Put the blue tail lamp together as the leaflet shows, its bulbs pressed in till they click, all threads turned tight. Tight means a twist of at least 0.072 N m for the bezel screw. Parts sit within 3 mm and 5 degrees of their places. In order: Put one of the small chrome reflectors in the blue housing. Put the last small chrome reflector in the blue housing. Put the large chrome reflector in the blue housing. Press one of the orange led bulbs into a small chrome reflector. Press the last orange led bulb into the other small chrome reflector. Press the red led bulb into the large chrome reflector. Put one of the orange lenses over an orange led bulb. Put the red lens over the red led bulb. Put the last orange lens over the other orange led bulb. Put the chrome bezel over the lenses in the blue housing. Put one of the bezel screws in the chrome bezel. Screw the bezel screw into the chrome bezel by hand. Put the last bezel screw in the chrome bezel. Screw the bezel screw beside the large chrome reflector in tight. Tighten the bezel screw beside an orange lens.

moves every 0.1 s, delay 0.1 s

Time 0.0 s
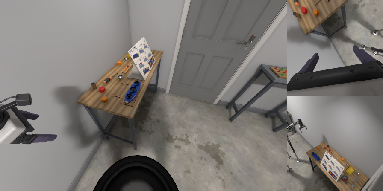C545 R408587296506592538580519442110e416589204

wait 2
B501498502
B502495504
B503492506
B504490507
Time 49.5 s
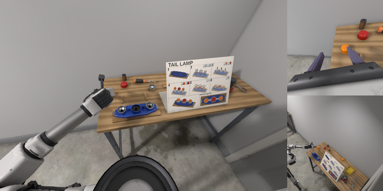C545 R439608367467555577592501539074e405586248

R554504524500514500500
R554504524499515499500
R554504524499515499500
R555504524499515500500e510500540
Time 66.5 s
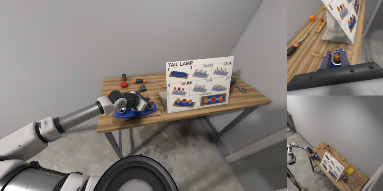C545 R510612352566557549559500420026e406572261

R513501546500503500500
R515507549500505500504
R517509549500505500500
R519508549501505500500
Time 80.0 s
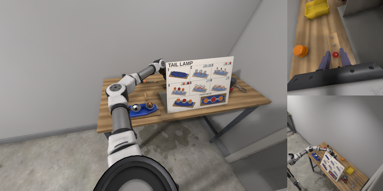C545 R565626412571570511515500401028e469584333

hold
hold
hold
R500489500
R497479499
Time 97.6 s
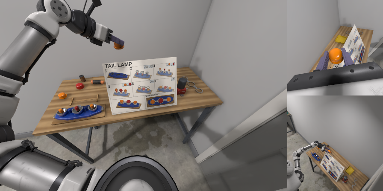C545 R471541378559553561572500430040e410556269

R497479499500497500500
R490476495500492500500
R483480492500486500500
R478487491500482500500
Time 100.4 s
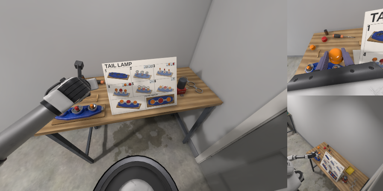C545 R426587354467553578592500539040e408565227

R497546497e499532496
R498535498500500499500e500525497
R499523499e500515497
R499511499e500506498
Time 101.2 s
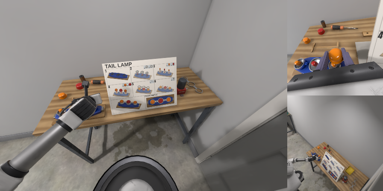C545 R424606353467553578592500539040e408579225

R497502493
R494504486500500501500
R494509487
R496515492
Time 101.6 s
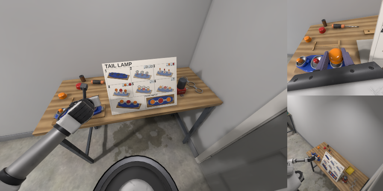C545 R423607349467553578592501539040e409580221

R499517497
R500514499
R500511499
R500509500e500503499
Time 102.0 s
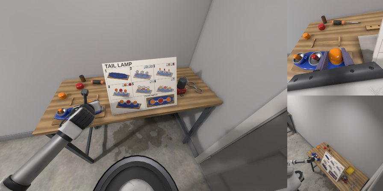C545 R422614348467553578592500539040e410585218

R500505500
hold
hold
R500500500500500500510
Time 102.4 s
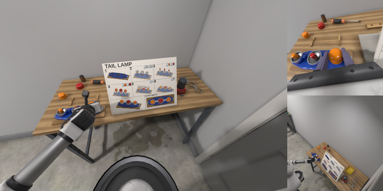C545 R422616348467553578592501539040e410586218

R500500500500500500509
hold
hold
hold
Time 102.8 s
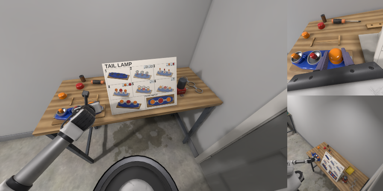C545 R422616348467553578592501539047e410586218

hold
R500498500
R500490500
R499482502
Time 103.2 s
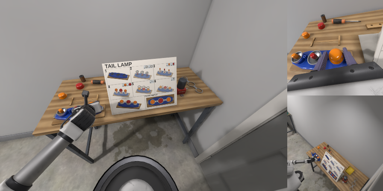C545 R422615348467553578592500539049e410586218

R491477511
R482479521500498500500
R474490531500497500500e491487528
R469500537500497500519
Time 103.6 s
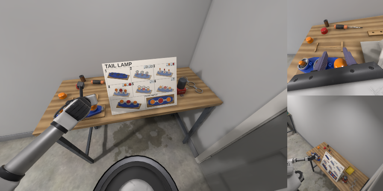C545 R417606354465553577591500541049e408580222

R467505539500497500500
R467506539500497500500
R467507540499496500500e495500537
R467507540500496500500
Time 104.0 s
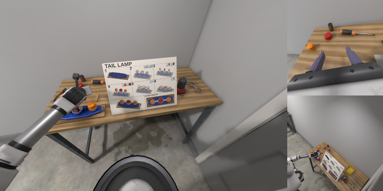C545 R403608371462554576590500545068e405579237

R467506539500497500500
R466506539500497500500
R467507539500497500500e502500539
R468509539500497501500
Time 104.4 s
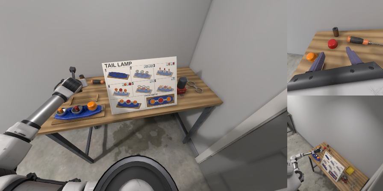C545 R391609386459554574588500548068e405579253

R470510536500497501500
R473513531
R480513523500499500500
R487511515
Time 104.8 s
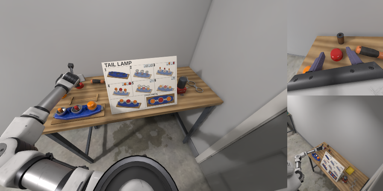C545 R377613402457554572586500552068e408580269

R494506507
hold
hold
hold
R498509502
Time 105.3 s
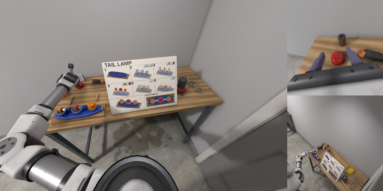C545 R375615405456554572586500552068e409581273

R497518505e503508506
R497521505e503508506
R499517503
R499516500
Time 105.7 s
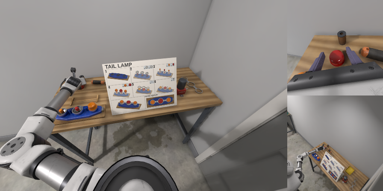C545 R374624407456554572586500552068e410586275

R500512500
hold
R500502500
hold
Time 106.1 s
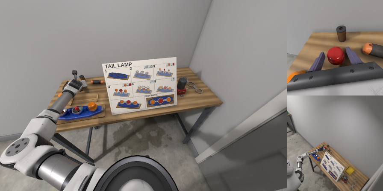C545 R374628407456554572585500552068e410589275

R500500500500500500476
hold
hold
hold
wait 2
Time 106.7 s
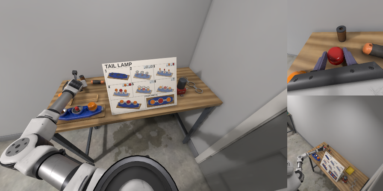C545 R374628407456554572585500552050e410589275

hold
hold
R500490499
R501480496
R506475485500499500500
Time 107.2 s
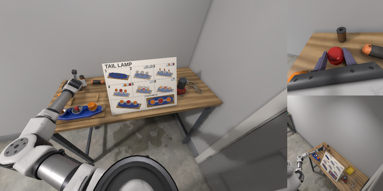C545 R374625407456554572585500552049e410588275

R512476472500498500500
R516479462500497500500e491490464
R519484457500496500500e492489459
R520487455500496500500
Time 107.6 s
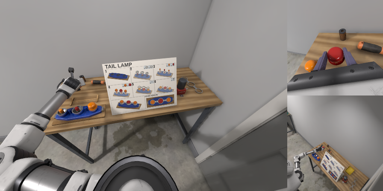C545 R379616394454554570584500555049e407584265

R520488454500497499500
R519486454500497499500
R520487454499496500500
R520488455499496500500e501490463
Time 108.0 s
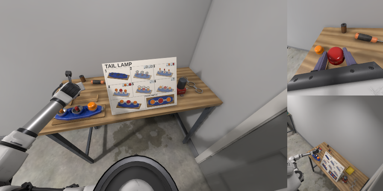C545 R387611377451554569581500558049e405581247

R520489455500497499500
R519492456500498499500
R517496461500498500500
R513501471
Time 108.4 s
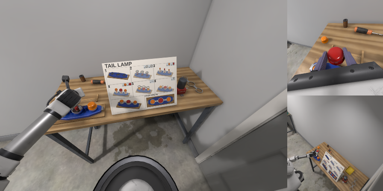C545 R396605356448554566579500562049e406578231

R508503481e503499483
R504502490
hold
hold
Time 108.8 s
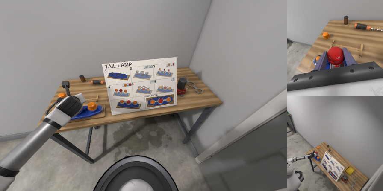C545 R399606348447554566578500563049e408579223

hold
R503503493
R506506486
R506511487
R503515492
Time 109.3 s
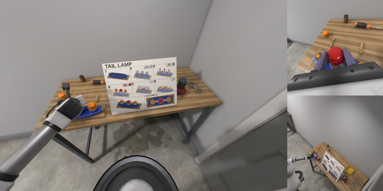C545 R400608346447554566578500563049e409580220

R502517497
R501515499
R500512500
R499509500
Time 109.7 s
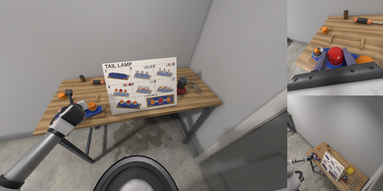C545 R401614343447554565578500563049e410585218

hold
hold
R499502500e499494502
R498499501
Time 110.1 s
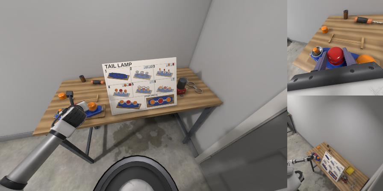C545 R401615344447553566578500562049e410587217

hold
hold
R500501500
R500504500
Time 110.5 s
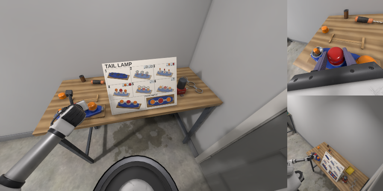C545 R400615344447554565578500563049e410584218

R500505500
R500504500
hold
R500502500
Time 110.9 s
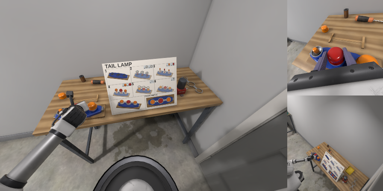C545 R400616344447554566578501563049e410586218

hold
hold
R500500500500500500500
hold
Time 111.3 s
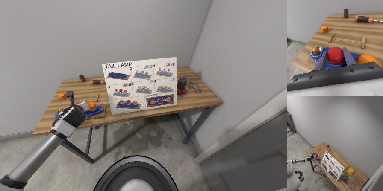C545 R400616344447553566578501563049e410586218

hold
hold
R500500500500500500510
R500500500500500500508
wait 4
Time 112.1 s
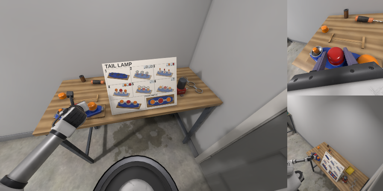C545 R400616344447553566578501563057e410586218

R500497500
R499487500499500499500
R494480504499499499500
R482479513500498499500
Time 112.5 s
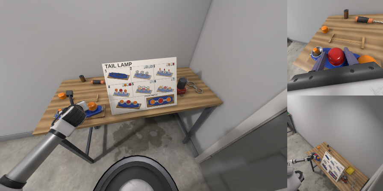C545 R400614344447554566578500563057e410584218

R471485523500497500500
R462495529500497500500e492491528
R458504532500496500503
R457507533500496500500
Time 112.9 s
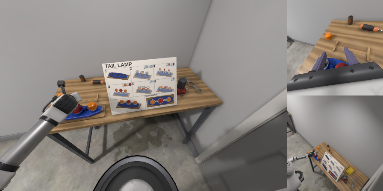C545 R389607352445555563576500566057e407579226

R457508533500496500500
R457509533500496500500
R458510532500496501500e498504536
R461513530500497501500e500504535
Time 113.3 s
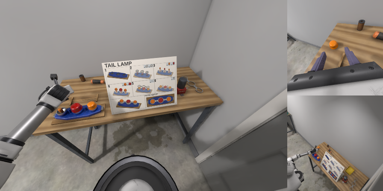C545 R371610367442555560571500570060e405580241

R466514525500498501500e501506530
R476514518e501505523
R486511511e501506513
R494504505
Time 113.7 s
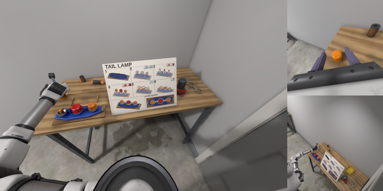C545 R357617377440555558569500572060e405583254

R498501501
hold
hold
R498509502
R496517504
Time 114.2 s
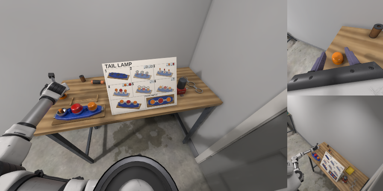C545 R355617379439555558569500572060e405584256

R497520503
R498517501
R499515501
R500513501
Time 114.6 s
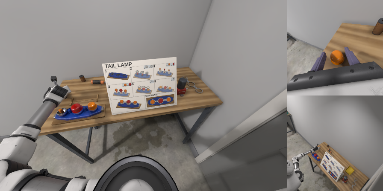C545 R354625380439555558569500572060e406588257

R500507500
hold
R500500500
R501501500500500499476
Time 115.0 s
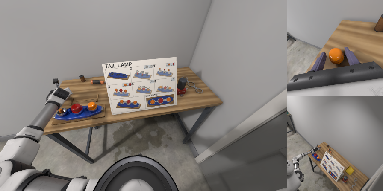C545 R354628380439555558569500572060e406590258

hold
hold
hold
hold
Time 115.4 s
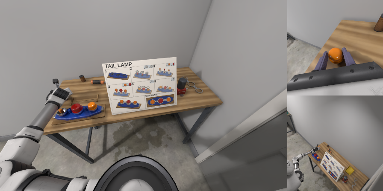C545 R354628380440555558569500572041e406590258

hold
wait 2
R500488499
R503477496
R512471484500499500500e497483482
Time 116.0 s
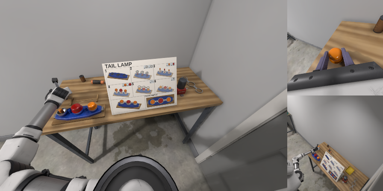C545 R354625380440555558569500572041e406589257

R522472472500498500500e497484470
R528475463500497500500e498485465
R531479459500496500500
R533481458
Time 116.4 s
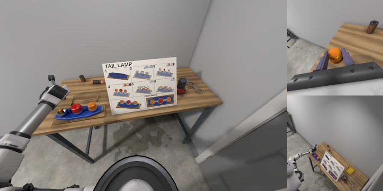C545 R364614367438555556567500574041e405583246

R533482458500497499500
R532486459500497499500e505490465
R531492462
R524497471499499500500
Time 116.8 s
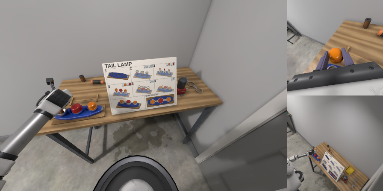C545 R378607350436555554564500577041e406579230

R516500480
R508502490
hold
hold
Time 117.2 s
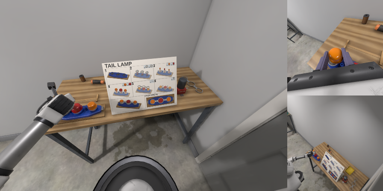C545 R384606342435555553563500577041e408578222

hold
R494502495
R489506491
R490512492
R494515495
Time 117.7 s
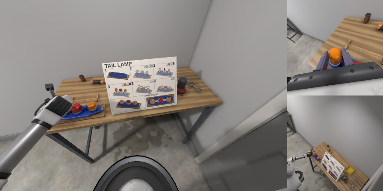C545 R381608341435555553563500577041e409579220

R498516498
R500514499
R500511500
R500508500e500501501
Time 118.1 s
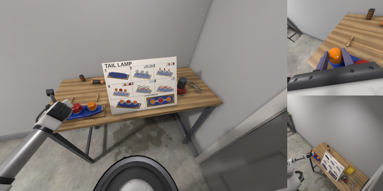C545 R380614339435555553563500577041e410584218

R500505500
hold
hold
R500501500500499499510
